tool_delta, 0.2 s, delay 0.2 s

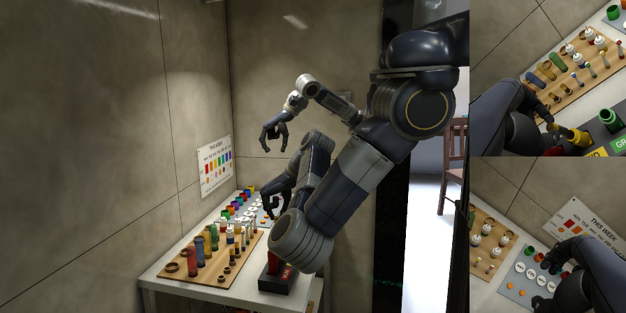R 126 242 1135, 0 100 0, -93 0 36, 39, tips 15 20 124, 24 73 125, 6 74 126, -10 41 66, -21 39 60. L 94 379 867, -1 100 0, 93 0 -36, 2, tips 15 -34 124, 16 -58 125, 7 -44 64, -10 -41 57, -21 -40 52. Base. Camera 545, -1 23 97, 100 6 0

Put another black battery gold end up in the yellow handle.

R501500500t500500500i500499500m500500500r500500499l500500500 L502504504499500500498t501488496i502511496m500499498r500499499l500499499 B500500500
